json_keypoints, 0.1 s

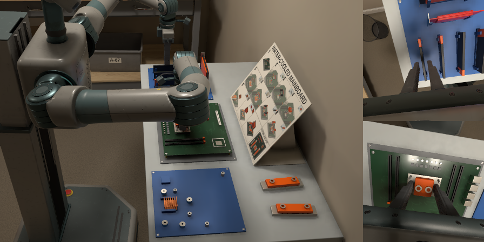R 473 2 901, 0 0 -100, -11 99 0, 57. L 403 425 922, 0 0 -100, 11 -99 0, 23. Base. Camera 444 -1229 1863, 2 79 -61, 100 0 4
{"right": {"points": [473.7, 2.4, 1020.7, 477.6, -36.5, 900.8, 469.3, 40.5, 900.6]}, "left": {"points": [403.5, 425.0, 1042.5, 405.4, 403.5, 922.5, 400.9, 446.2, 922.5]}, "base": [0.0, 0.0, 0.000]}

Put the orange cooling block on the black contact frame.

{"right": {"points": [473.5, 2.6, 1021.3, 477.7, -39.1, 901.6, 468.9, 42.9, 901.1]}, "left": {"points": [403.6, 425.0, 1042.5, 405.5, 403.6, 922.5, 401.0, 446.3, 922.5]}}
